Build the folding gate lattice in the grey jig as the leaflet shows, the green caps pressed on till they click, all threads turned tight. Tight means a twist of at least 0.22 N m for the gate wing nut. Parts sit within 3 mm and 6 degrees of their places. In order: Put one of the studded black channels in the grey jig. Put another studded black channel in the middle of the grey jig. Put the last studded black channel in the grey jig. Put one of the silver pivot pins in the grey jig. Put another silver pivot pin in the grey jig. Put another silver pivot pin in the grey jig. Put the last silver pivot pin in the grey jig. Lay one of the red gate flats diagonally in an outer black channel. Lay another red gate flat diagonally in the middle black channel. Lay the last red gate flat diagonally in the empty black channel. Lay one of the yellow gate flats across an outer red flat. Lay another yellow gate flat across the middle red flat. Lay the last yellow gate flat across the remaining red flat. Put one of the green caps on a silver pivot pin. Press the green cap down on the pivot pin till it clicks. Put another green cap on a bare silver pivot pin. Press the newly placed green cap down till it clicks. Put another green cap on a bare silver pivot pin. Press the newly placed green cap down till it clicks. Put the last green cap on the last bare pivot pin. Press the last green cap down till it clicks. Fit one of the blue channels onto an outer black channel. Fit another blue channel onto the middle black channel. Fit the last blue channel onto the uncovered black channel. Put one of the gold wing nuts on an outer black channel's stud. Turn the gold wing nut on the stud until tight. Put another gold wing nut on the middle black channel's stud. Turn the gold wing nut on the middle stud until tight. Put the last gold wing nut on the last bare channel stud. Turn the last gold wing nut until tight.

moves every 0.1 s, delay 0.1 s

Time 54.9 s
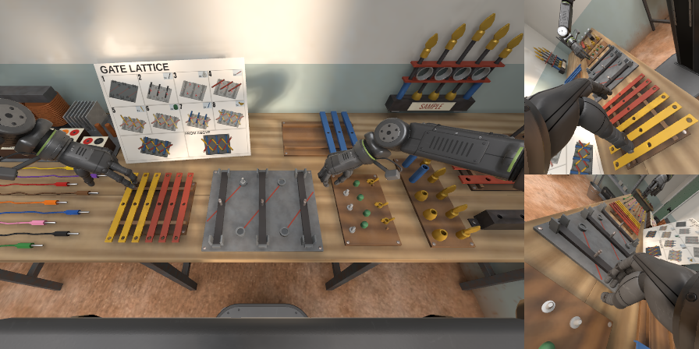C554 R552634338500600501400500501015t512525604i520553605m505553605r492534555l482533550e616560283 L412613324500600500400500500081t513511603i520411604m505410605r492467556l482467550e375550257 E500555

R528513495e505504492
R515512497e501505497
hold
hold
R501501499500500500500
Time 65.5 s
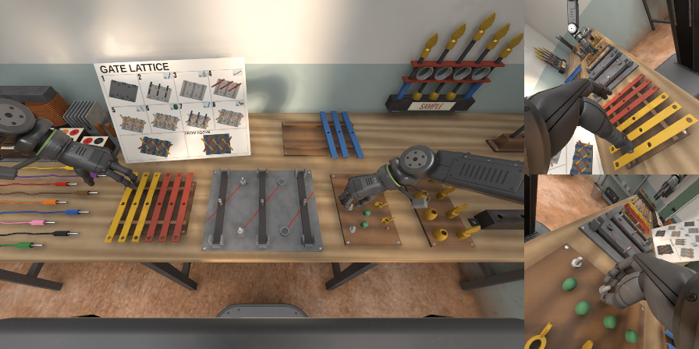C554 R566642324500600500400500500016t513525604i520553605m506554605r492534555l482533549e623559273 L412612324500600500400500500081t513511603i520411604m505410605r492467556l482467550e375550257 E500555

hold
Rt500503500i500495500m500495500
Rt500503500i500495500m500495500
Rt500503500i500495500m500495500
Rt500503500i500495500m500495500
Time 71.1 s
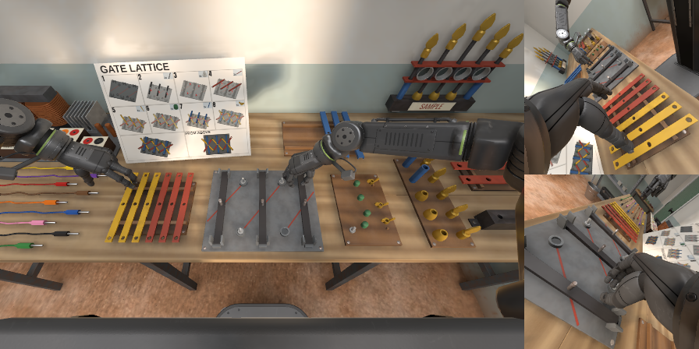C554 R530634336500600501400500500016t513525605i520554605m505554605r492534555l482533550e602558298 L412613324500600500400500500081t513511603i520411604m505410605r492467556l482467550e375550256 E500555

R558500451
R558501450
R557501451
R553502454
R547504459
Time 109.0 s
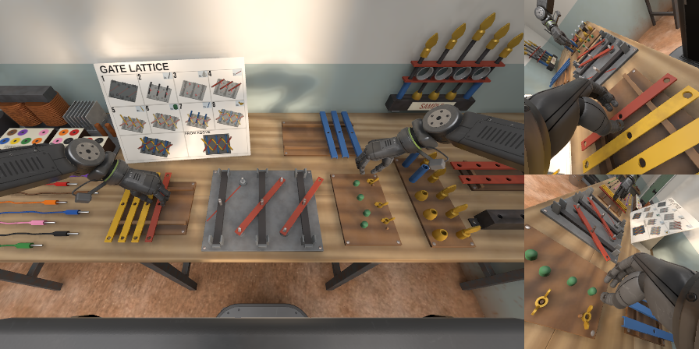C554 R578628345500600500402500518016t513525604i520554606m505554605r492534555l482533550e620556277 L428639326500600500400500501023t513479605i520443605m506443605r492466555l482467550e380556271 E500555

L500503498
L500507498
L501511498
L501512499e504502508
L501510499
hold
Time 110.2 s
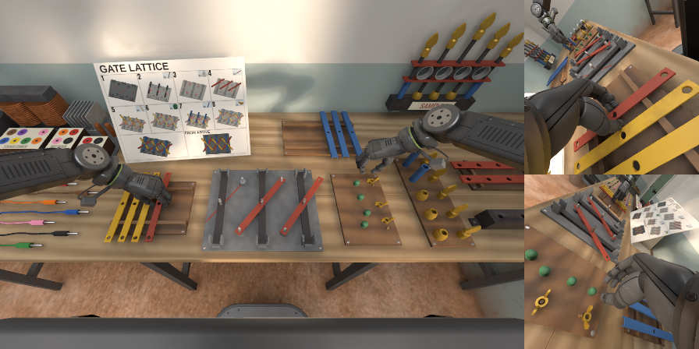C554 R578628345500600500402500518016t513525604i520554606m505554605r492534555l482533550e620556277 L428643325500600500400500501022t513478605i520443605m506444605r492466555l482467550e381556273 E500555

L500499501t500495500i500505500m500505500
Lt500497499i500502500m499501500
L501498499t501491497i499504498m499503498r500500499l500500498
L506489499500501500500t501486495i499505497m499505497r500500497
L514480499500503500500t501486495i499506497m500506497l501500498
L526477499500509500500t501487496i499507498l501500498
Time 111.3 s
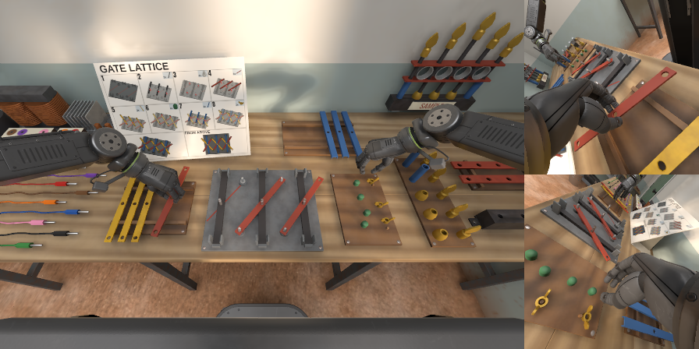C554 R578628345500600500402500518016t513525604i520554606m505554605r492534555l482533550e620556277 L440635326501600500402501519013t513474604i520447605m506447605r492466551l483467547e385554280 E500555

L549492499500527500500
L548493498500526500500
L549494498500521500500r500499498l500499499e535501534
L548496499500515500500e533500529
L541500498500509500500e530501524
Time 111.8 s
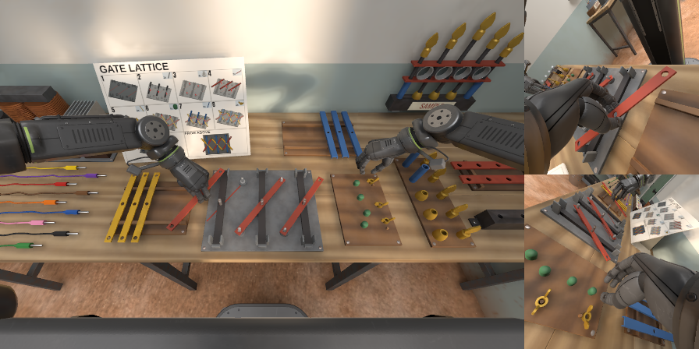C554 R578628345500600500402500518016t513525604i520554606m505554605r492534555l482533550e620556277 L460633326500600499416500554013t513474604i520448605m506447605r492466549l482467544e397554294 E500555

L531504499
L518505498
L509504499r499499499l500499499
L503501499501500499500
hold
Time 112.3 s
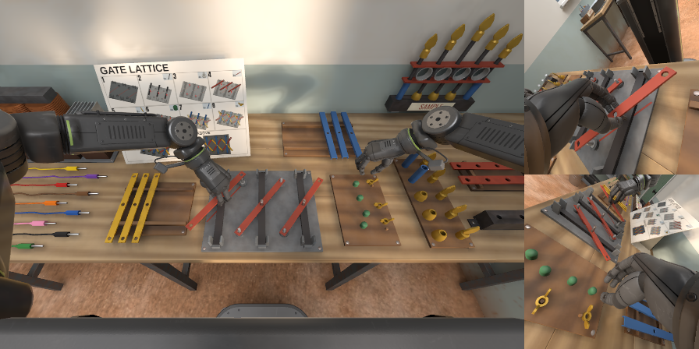C554 R578629345500600500402500518016t513525604i520554606m505554605r492534555l482533550e620556277 L472635326500600499420500560013t513474604i520448605m506447605r492465547l482466544e405556301 E500555

hold
hold
hold
hold
L499499498
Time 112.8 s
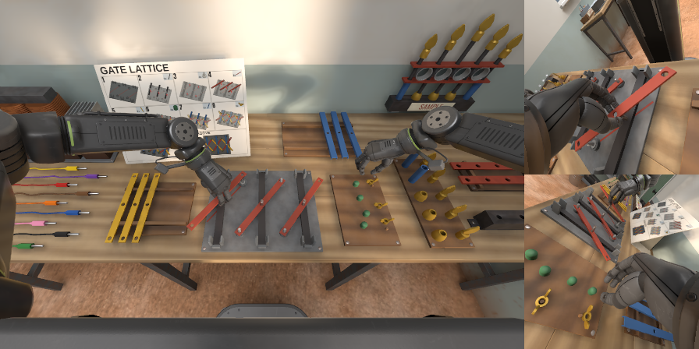C554 R578629345500600500402500518016t513525604i520554606m505554605r492534555l482533550e620556277 L472635326500600500420500561013t513474604i520448605m506447605r491465547l482465543e405556301 E500555

hold
hold
L499499499
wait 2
L499501499
L499504499
L499506499
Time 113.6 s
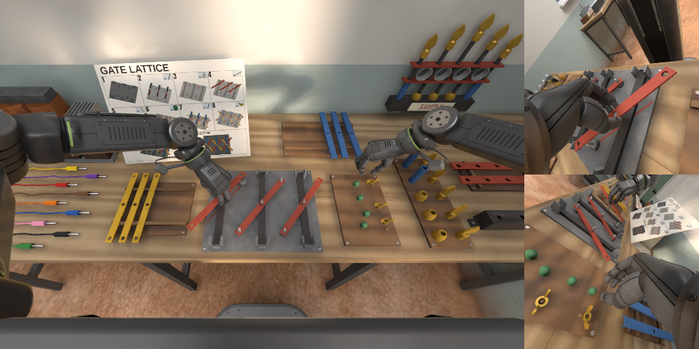C554 R578629345500600500402500518016t513525604i520554606m505554605r492534555l482533550e620556277 L472635326500600500420500560013t513474604i520448605m506447605r491465547l482465543e405556300 E500555

L499508499
L499510498
L499511498501500500500
L499512499
L499511499
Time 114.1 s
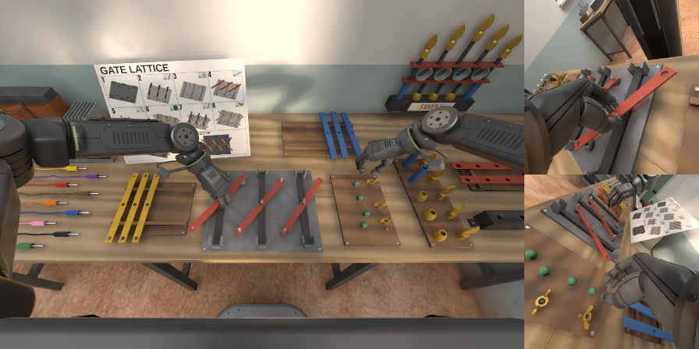C554 R578629345500600500402500518016t513525604i520554606m505554605r492534555l482533550e620556277 L472639325500600500420500561013t513474604i520448605m506447605r491465547l482465543e406558301 E500555

L500508499
hold
hold
L499500499
hold
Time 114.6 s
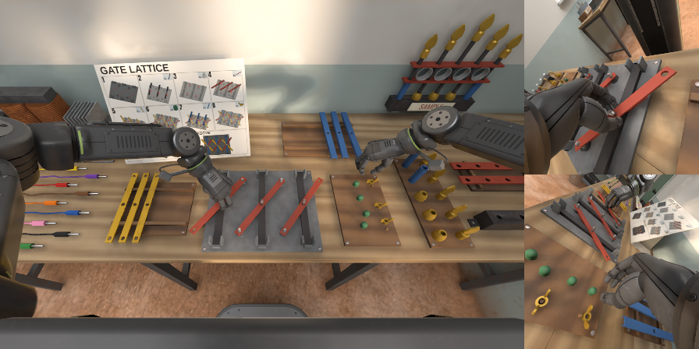C554 R578629345500600500402500518016t513525604i520554606m505554605r492534555l482533550e620556277 L472642326500600500420500561013t513474604i520448605m506447605r491465547l482465543e406560301 E500555

hold
L499501499t500494498i499504499m500503499
L500503499t501500500i500501500m500501500
Lt500501500i500499500m500499500
Lt500501500i500498500m500498500
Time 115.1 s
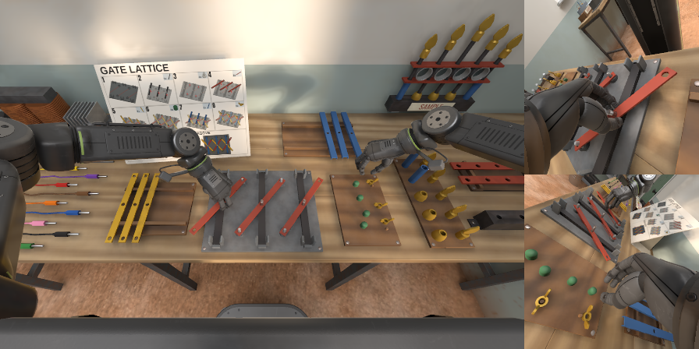C554 R578629345500600500402500518016t513525604i520554606m505554605r492534555l482533550e620556277 L472642326500600500420500561015t513475604i520447605m506447605r491465547l482465543e406561301 E500555

L499500499t500501500i500497500m500497500
L499498499t500502500i500497500m500497500
L496487499500499500500t500502500i500497500
L491475499500497500500t500502500e488484494
L475473499500491500500r500502502l500500502e476481485
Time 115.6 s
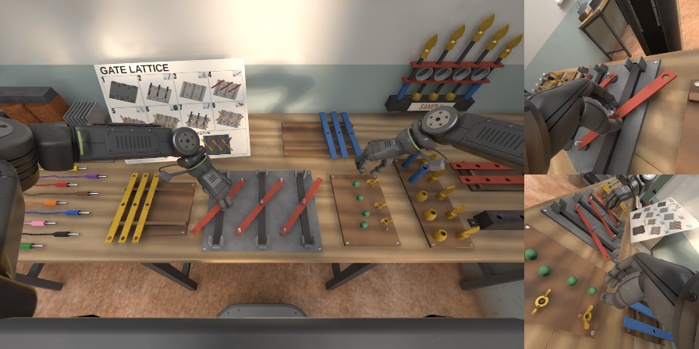C554 R578629345500600500402500518016t513525604i520554606m505554605r492534555l482533550e620556277 L471641326500600500420500560021t513477604i520444605m506444605r491465547l482465543e406561300 E500555

L458478498500484500500t500501500r500501505l500501503e464484472
L443487498499478500500l501502505e458489463
L435494498500475500500r500500503e456493455
L432498498500473500500r500500502l501501503e460497454
L431499498500473500500r500500502e464498453
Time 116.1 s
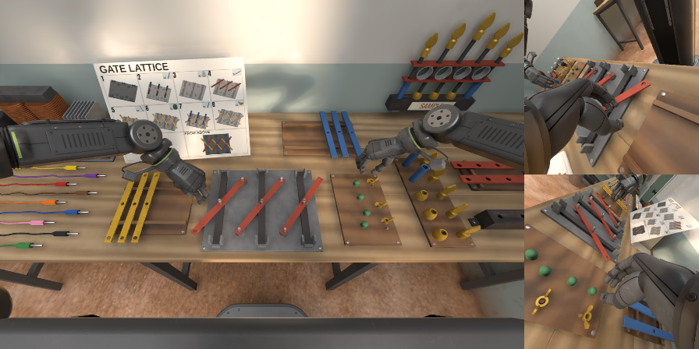C554 R578629345500600500402500518016t513525604i520554606m505554605r492534555l482533550e620556277 L454634326500600501408500539022t513478604i520443605m506443605r491466552l482467548e393554290 E500555

L432500498499473500500e469498454
L433500498499474501500r500500502l500500501
L437502498500479501500l500500501
L443505498500485501500r500500502l500500501
L458512498500491501500
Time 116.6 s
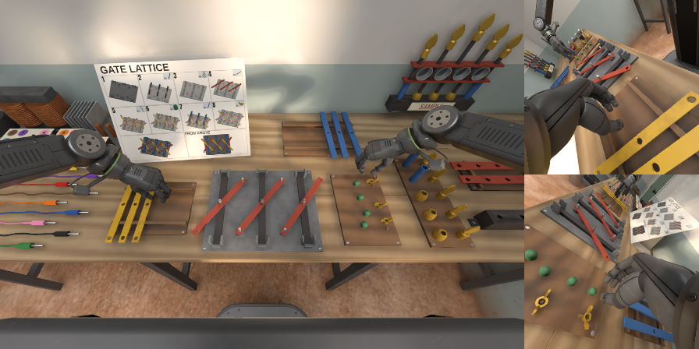C554 R578629345500600500402500518016t513525604i520554606m505554605r492534555l482533550e620556278 L428634326500600500400500506022t513478604i520443605m506443605r491466554l482467549e381554272 E500555

L473516499
L486515499
hold
hold
hold
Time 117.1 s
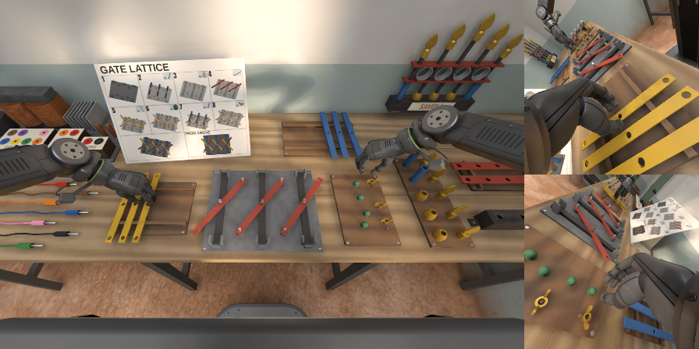C554 R578629345500600500402500518016t513525604i520554606m505554605r492534555l482533550e620556277 L419639325499600500400499501022t513478604i520443605m506443605r491466556l482467550e379556268 E500555

hold
hold
hold
L501499500
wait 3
L501503499500500499500
L502506498
L502510498
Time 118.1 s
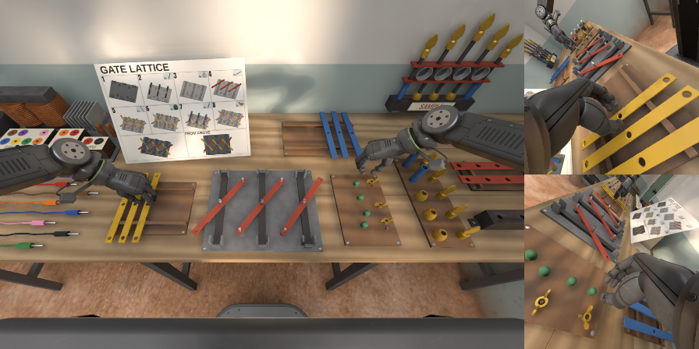C554 R578629345500600500402500518016t513525604i520554606m505554605r492534555l482533550e620556278 L419639326499600500400499501022t513478604i520443605m506443605r491466556l482467550e379556269 E500555

L501512498500500499500
L500510499
L500505499
L500502499
hold
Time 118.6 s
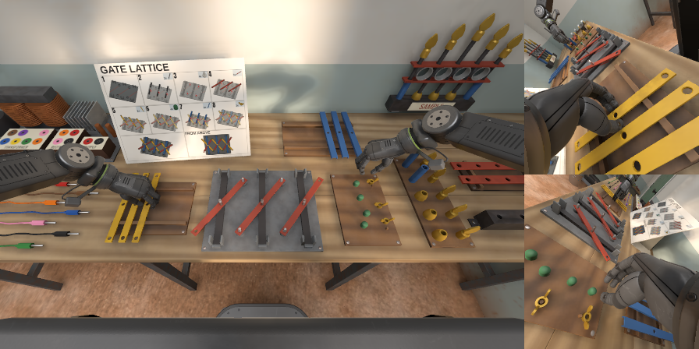C554 R578629345500600500402500518016t513525604i520554606m505554605r492534555l482533550e620556277 L420643325501600500400501501022t513478604i520443605m506443605r491466556l482467550e380558270 E500555

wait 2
L500499501t500496500i500504500m500505500
L500499502500500501500
L500499502t500496500i500505500m500505500
Lt500496500i500505500m500501500
Lt500501500i500505500
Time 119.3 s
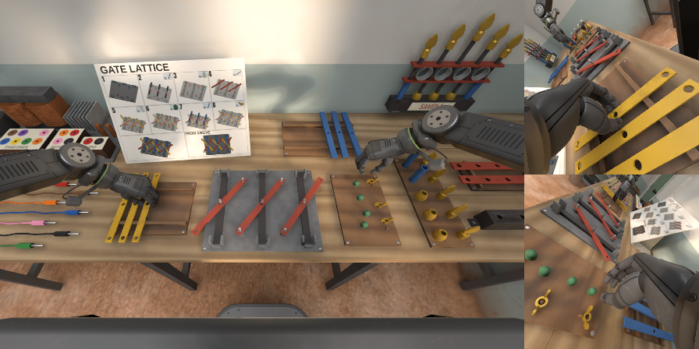C554 R578629345500600500402500518016t513525604i520554606m505554605r492534555l482533550e620556278 L420643326500600500400500501016t513475605i520446605m506447605r491466556l482467550e380558270 E500555

L500497500t500495499i499501499m499503499
L501486499t501490497i499503498m499505498r500500498l501500498e499492500
L505473499t501484495i499504498m499507497
L519463499500498500500t501486495i499505498r500500497
L536461499500496500500t501487496i499507498l501500498
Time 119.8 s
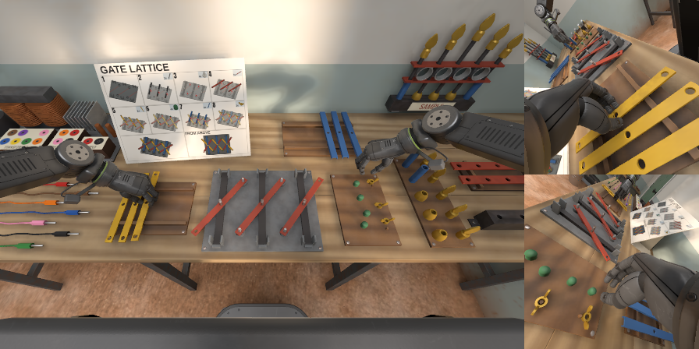C554 R578629345500600500402500518016t513525604i520554606m505554605r492534555l482533550e620556277 L420642326500600499400500501014t513475604i520448605m505448605r491466555l482467549e380556270 E500555

L554469499500492500500r500500498
L565481499500489500500r500500498l500500498e506491515
L572491499500486499500r500500498l500500498e511494523
L575496499500484499500e515495530
L576498498501484499500r500500498l500500498e519498534
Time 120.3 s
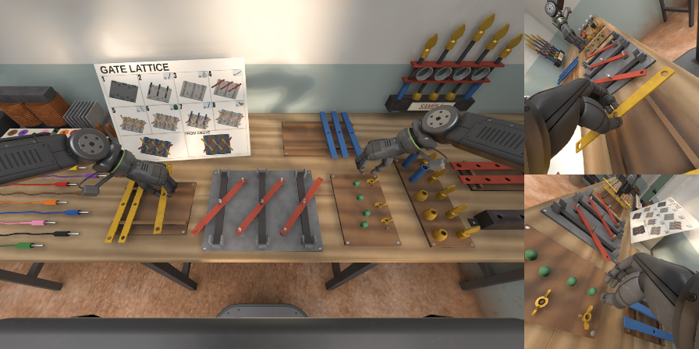C554 R578629345500600500402500518016t513525604i520554606m505554605r492534555l482533550e620556278 L439630327499600499400499490013t513474604i520448605m505448605r492466551l482467546e380551272 E500555

L576498498501484499500e524498539
Re499499501 L577498497501484498500e529503541
Re499499501 L577498497501484498500r500499498l500499499e534507543
L577499497500484498500
L577499498501483498500
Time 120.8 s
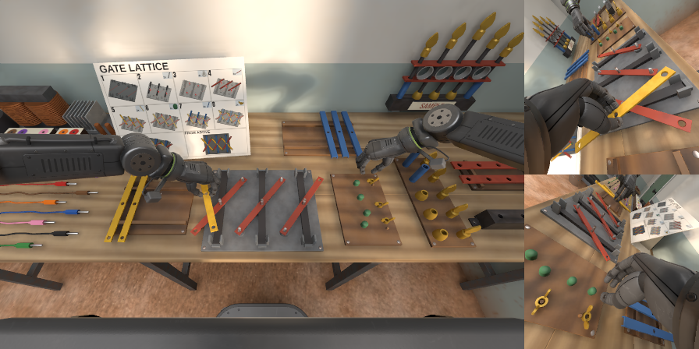C554 R578628345500600500402500518016t513525604i520554606m505554605r492534555l482533550e620556277 L465629326498600499404498471013t513474604i520448605m505448605r492466549l482467544e390551286 E500555

L577499499501483498500
L577499499501483498500
L577499499501483498500
L577499499501484499500e563529532
L576499499501488499500e567523529
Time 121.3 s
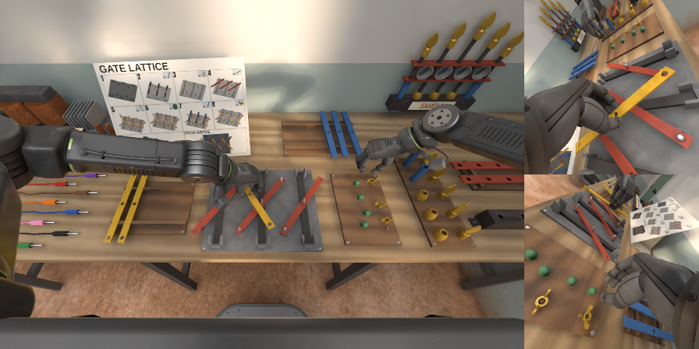C554 R578628345500600500402500518016t513525604i520554606m505554605r492534555l482533550e620556277 L497629326499600499414499449013t513474604i520448605m505448605r492465548l482466543e407560301 E500555

L575499499e568519524
L568502498e564515518
L559505498t500488496r500499499l500499499e557514512
L543511498e543513506
L528515499
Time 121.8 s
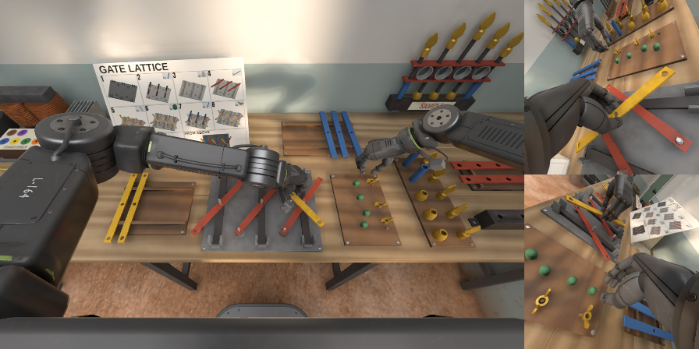C554 R578629345500600500402500518016t513525604i520554606m505554605r492534555l482533550e620556277 L522630326500600499420499441013t513474604i520448605m505448605r492465548l482466543e432568311 E500555

L514513499
hold
hold
L500500499
hold
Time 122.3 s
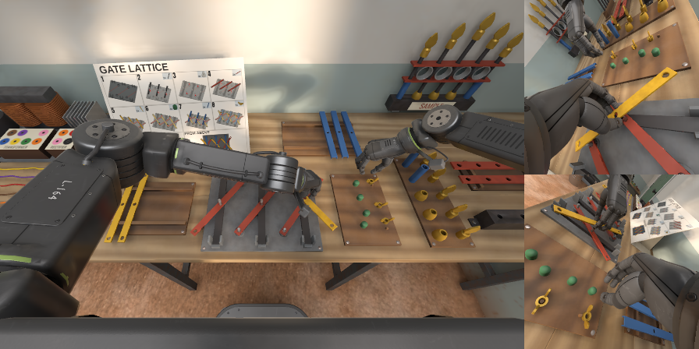C554 R578629345500600500402500518016t513525604i520554606m505554605r492534555l482533550e620556277 L532634326500600499420500440013t512474604i520448605m505448605r492465547l481465542e439571311 E500555

hold
hold
hold
L498499499
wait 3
L499500499501500500500
L500501499502499501500
L500504498
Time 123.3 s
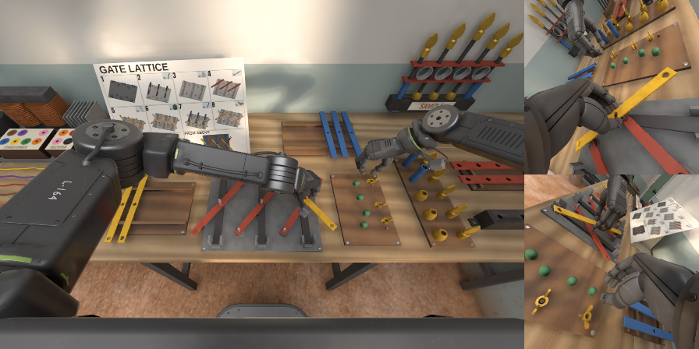C554 R578629345500600500402500518016t513525604i520554606m505554605r492534555l482533550e620556277 L532635326500600500420500440013t512474604i520448605m505448605r492465547l481465542e439572311 E500555

L500507498
L499509499
L499510499
L499509499
L499508499
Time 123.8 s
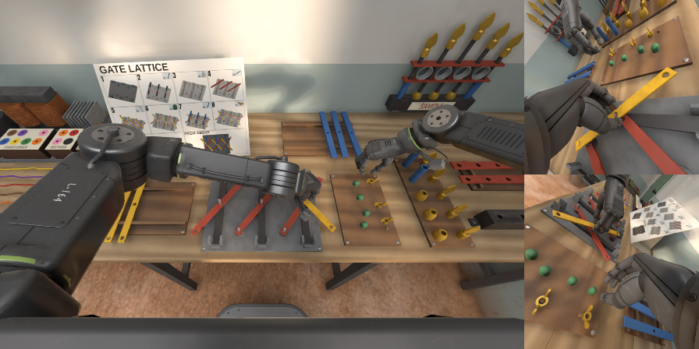C554 R578629345500600500402500518016t513525604i520554606m505554605r492534555l482533550e620556277 L532637326499600501420500440013t512474604i520448605m505448605r492465547l481465542e440574310 E500555

hold
hold
hold
hold
hold
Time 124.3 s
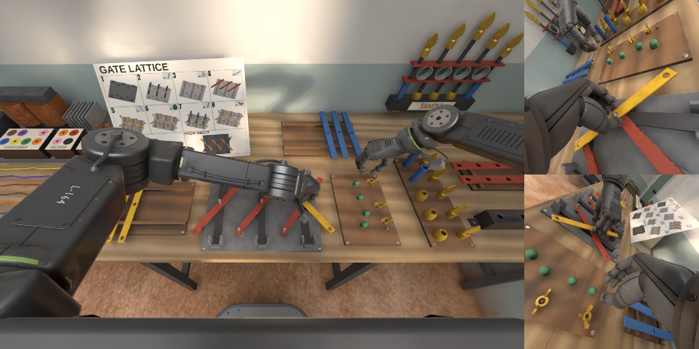C554 R578629345500600500402500518016t513525604i520554606m505554605r492534555l482533550e620556277 L532640326499600501420500440013t512474604i520448605m505448605r492465547l481465542e441575310 E500555

L499501499t500494498i500503499m500504498
L499503499t499500500i500501500m500501500
Lt500501500i500499500m500499500
Lt500501500i500498500m500498500
Lt500502500i500497500m500497500
L498498499i500496500m500496500r500500501l500500501
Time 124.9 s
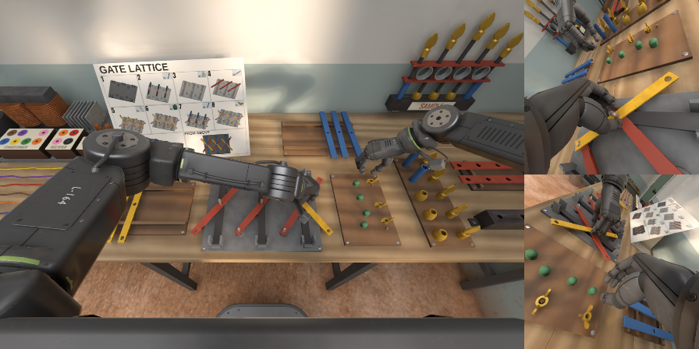C554 R578629345500600500402500518016t513525604i520554606m505554605r492534555l482533550e620556277 L532641326499600501420500440016t512476604i520447605m505447605r492465547l481465542e441576310 E500555

L496487499t501502500r500502503l501502504
L489477499r500501505l500501503
L472476499500502500500l501502505e473479502
L453481498500504500500r500500502
L439489498500508500500r500500502l501501503
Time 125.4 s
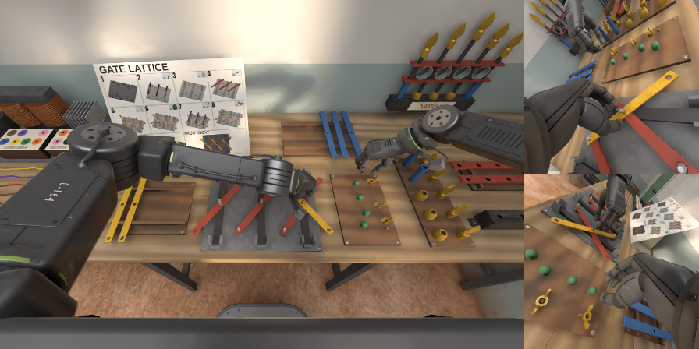C554 R578629345500600500402500518016t513525604i520554606m505554605r492534555l482533550e619556277 L527635326499600501420500440022t513478604i520444605m505443605r492466552l482467547e437572310 E500555

L431495498500510500500
L428498498500513500500r500500502l500500501e438475480
L427499498499513500500r500500502l500500501
L427499499499514500500
L427499499499514500500
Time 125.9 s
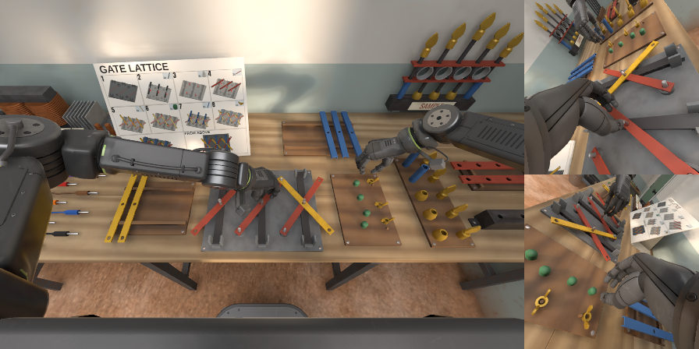C554 R578628345500600500402500518016t513525604i520554606m505554605r492534555l482533550e620556277 L501633326499600502412500453022t513478604i520444605m505443605r492466554l482468549e414564305 E500555

L426499499499514500500r500500501
L426499499500513500500e457472466
L427499499500513500500e457489459
L427499499500513500500e459501455
L427500499499514500500e463507454
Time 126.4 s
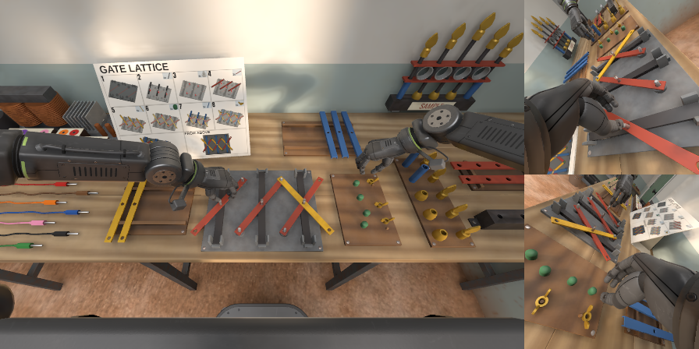C554 R578629345500600500402500518016t513525604i520554606m505554605r492534555l482533550e620556277 L473633325499600501405500470022t513478604i520444605m505443605r492466555l482468550e395553292 E500555

L427500499499514500500e467507454
L427500498499514499500e474507459
L427499498500514499500e479505463
L427499498500514500500
L427499498500514500500
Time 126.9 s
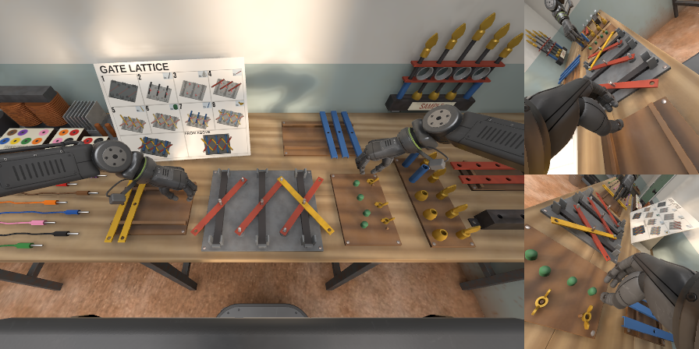C554 R578629345500600500402500518016t513525604i520554606m505554605r492534555l482533550e620556277 L445633326500600501401500488022t513478604i520444605m505443605r492466555l482468550e382555274 E500555

L428500498500511500500
L430501498499508500500
L436503499
L445506499
L461512499500501501500
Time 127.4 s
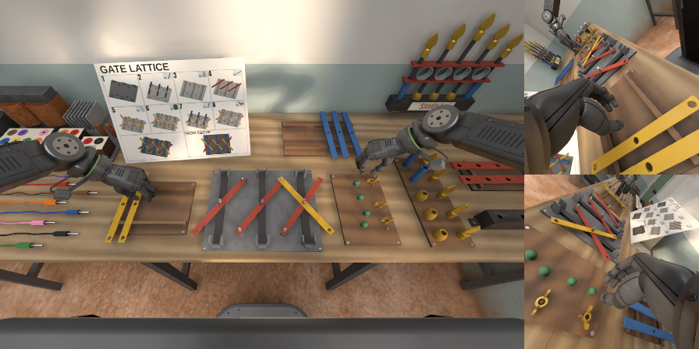C554 R578629345500600500402500518016t513525604i520554606m505554605r492534555l482533550e620556278 L419634325501600500400501500022t513478604i520444605m505443605r492466555l482468550e378556265 E500555

L475516499
L488514499
hold
hold
hold
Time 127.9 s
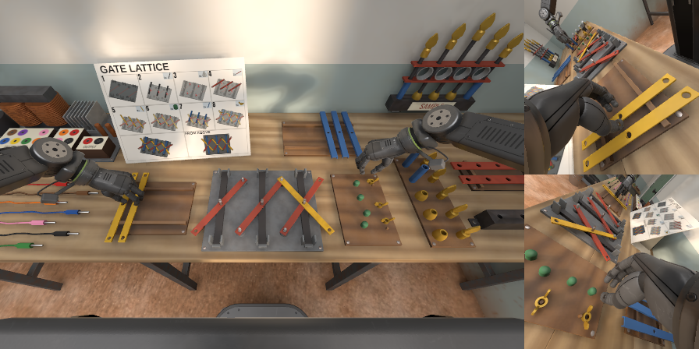C554 R578629345500600500402500518016t513525604i520554606m505554605r492534555l482533550e620556277 L410639325500600500400500501022t513478604i520444605m505443605r492466555l482468550e378558265 E500555

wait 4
L501499499
hold
hold
L501500499
hold
hold
L501503499e502498506
L501507499499500500500
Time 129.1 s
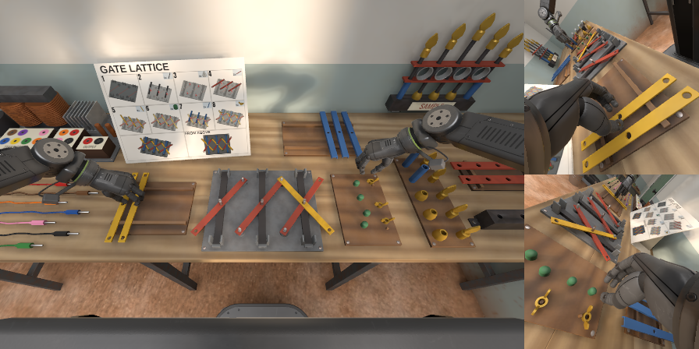C554 R578629345500600500402500518016t513525604i520554606m505554605r492534555l482533550e620556278 L411639325500600500400500501022t513478604i520444605m505443605r492466555l482468550e378558265 E500555

L501511499
L501513499
hold
L501505499
hold
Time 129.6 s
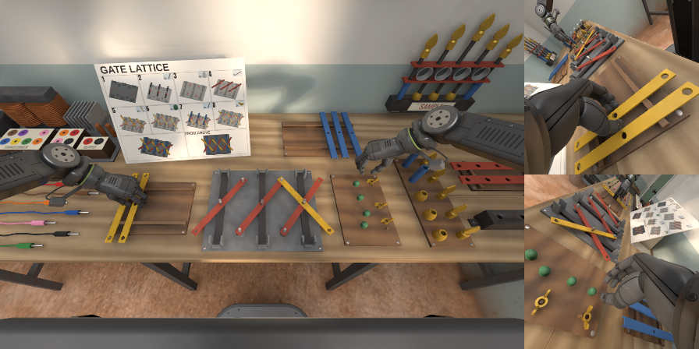C554 R578629345500600500402500518016t513525604i520554606m505554605r492534555l482533550e620556278 L411643325500600499400500501022t513478604i520444605m505443605r492466555l482468550e379559267 E500555

hold
hold
L499499501t500498500i500502500m501502500
L499499503500501499500t500496500i500504500m501505500
hold
Lt500496500i500504500m500505500
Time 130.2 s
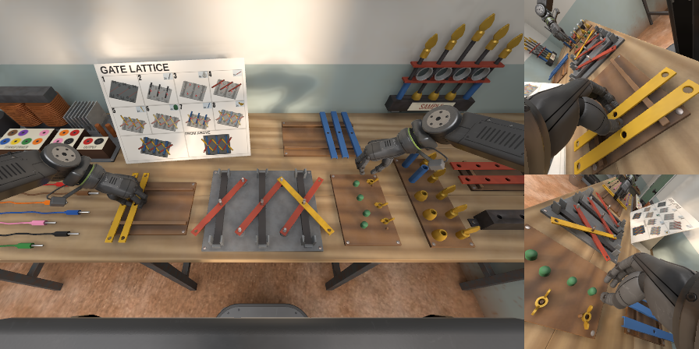C554 R578629345500600500402500518016t513525604i520554606m505554605r492534555l482533550e620556278 L411643326500600499400500501017t513476604i520446605m506446605r492466555l482468550e379560268 E500555

Lt500501500i500504500m499500500
L500497500t500498500i500501500m499501500
L501486500t501492498i499502499m500503498r500500499l500500499
L505472499501499500500t501486496i499504498m500506497r500500497l500500498
L520463499501496500500t501486496i499505498m500506497l501500498
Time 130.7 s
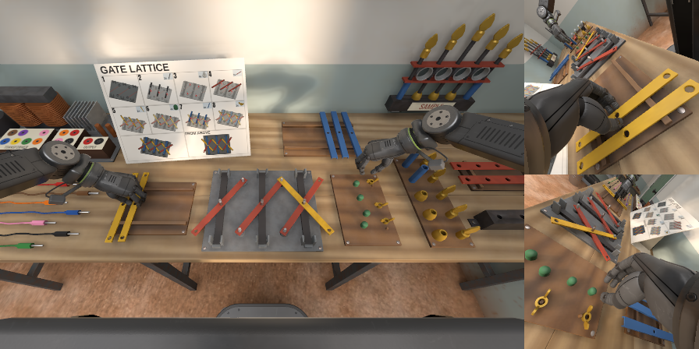C554 R578629345500600500402500518016t513525604i520554606m505554605r492534555l482533550e620556278 L411642327501600499400501501012t513473604i520448605m505449605r492466555l482467549e379559268 E500555

L538461498500493500500i500504499m500505499l501500498
L555471498500488500500i500503500r500500498l501499498
L556483499500487500500t499506504i501499502m500500503r500500503l500500502
L540492499t499506503i501500501m500501502
Lt499503503i500502501m500502502
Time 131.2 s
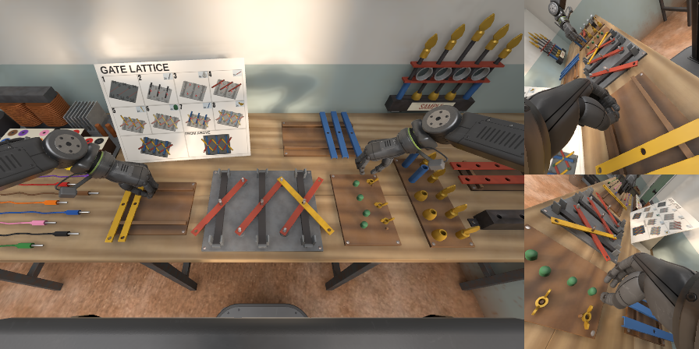C554 R578629345500600500402500518016t513525604i520554606m505554605r492534555l482533550e620556278 L426630326500600500401500490000t513465603i520452605m505454605r492466553l483467548e377556265 E500555

Lt500497501i500504500m500505500
L502499499500499499500i500504500
Li500504500m500501500
Lt500494497i499503499m500504498r500500499
L497500499t500493497
